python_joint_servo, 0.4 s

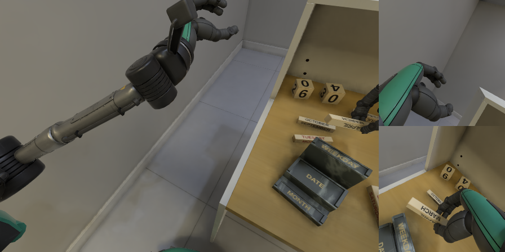R joints -23 117 23 112 103 -38 30, 516 -269 133, -17 20 -96, 98 14 -15, 13, tips 15 32 124, 23 60 125, 6 60 125, -10 43 56, -22 42 51. L joints 48 44 -44 131 -15 -57 127, 572 65 314, 70 -68 -21, -70 -59 -41, 44, tips 15 -18 124, 24 -76 125, 6 -76 125, -10 -41 66, -21 -39 59. Torso joints 182. Base. Head 15 40. Camera 168 23 470, 59 20 -78, 26 -96 -5
right.servo_j([-0.404, 2.039, 0.401, 1.947, 1.802, -0.665, 0.531])
right.gripper.move(0.013)
right.move_thumb(0.015, 0.032, 0.124)
right.move_index(0.023, 0.060, 0.125)
right.move_middle(0.006, 0.060, 0.125)
right.move_ring(-0.010, 0.043, 0.056)
right.move_little(-0.022, 0.042, 0.051)
left.servo_j([0.845, 0.774, -0.765, 2.294, -0.257, -0.986, 2.211])
left.gripper.move(0.044)
left.move_thumb(0.015, -0.018, 0.124)
left.move_index(0.024, -0.076, 0.125)
left.move_middle(0.006, -0.076, 0.125)
left.move_ring(-0.010, -0.041, 0.066)
left.move_little(-0.021, -0.039, 0.059)
torso.move(0.182)
base.move(0.000, 0.000, 0.000)
head.move(0.269, 0.697)

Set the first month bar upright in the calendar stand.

right.servo_j([-0.541, 1.989, 0.598, 1.874, 2.102, -0.762, 0.026])
right.gripper.move(0.000)
right.move_thumb(0.017, 0.050, 0.117)
right.move_index(0.022, 0.050, 0.122)
right.move_middle(0.005, 0.051, 0.121)
left.servo_j([0.741, 0.700, -0.876, 2.261, -0.624, -0.798, 2.250])
left.gripper.move(0.045)
left.move_thumb(0.015, -0.018, 0.125)
left.move_index(0.024, -0.077, 0.125)
left.move_little(-0.022, -0.039, 0.060)
